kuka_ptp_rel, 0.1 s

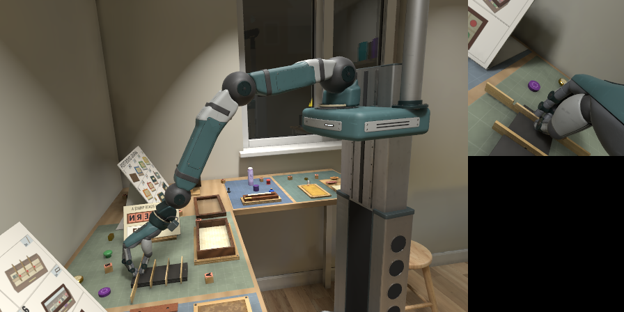R joints -3 88 63 -13 13, 735 62 29, 9 15 -99, 99 -13 7, 0, tips 15 39 124, 24 53 126, 6 53 125. Torso joints 881. Base. Camera 638 832 503, -25 -94 -21, -96 27 -5

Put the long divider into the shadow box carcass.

PTP_REL {A1 0.01, A2 -0.69, A3 0.76, A4 -0.08, A5 -0.01}
